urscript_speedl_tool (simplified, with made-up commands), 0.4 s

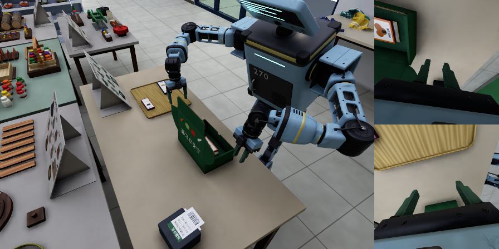R -56 773 1062, 11 97 -20, 88 0 48, 87. L 212 725 589, -22 97 -13, 50 0 -87, 30. Base. Camera 888, 0 68 74, 100 1 0

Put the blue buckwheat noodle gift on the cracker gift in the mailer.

right: speedl(in_tool([0.278, 0.037, -0.034, 0.00, 0.21, 0.06]), a=5)
right: rq_move(69)
left: speedl(in_tool([0.000, 0.000, 0.000, 0.00, 0.00, 0.00]), a=5)
left: rq_move(185)
set_base([0.000, 0.000, 0.000])
